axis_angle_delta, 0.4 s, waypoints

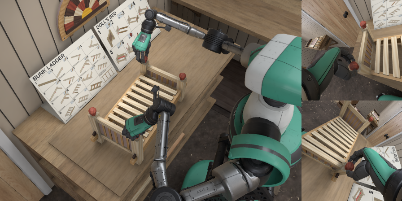R 591 -305 213, 0 0 -100, 15 99 0, 25, tips 15 25 124, 24 65 125, 6 64 125, -10 40 63, -21 40 57. L 448 147 279, 1 1 -100, -89 -45 -1, 25, tips 15 -25 124, 24 -65 125, 6 -65 125, -10 -40 63, -21 -39 57. Base. Camera 184 659 1320, 21 -54 -82, -93 -36 0

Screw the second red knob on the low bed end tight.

right position: 0.0 0.0 -0.2; rotation: 0.00 0.00 -1.00 32.9; gripper: 1.0; thumb: 0.2 2.5 -0.8; index: -0.2 -1.2 -0.4; middle: -0.1 -1.2 -0.5; ring: 0.0 0.1 -0.5; little: 0.1 0.1 -0.3
left position: 0.1 -0.2 -0.2; rotation: -0.01 0.02 -1.00 32.6; gripper: 1.0; thumb: 0.2 -2.1 -0.6; index: -0.2 1.2 -0.3; middle: 0.0 1.0 -0.3; ring: 0.0 0.0 -0.5; little: 0.0 0.0 -0.3
base: 0.0 0.0 0.0
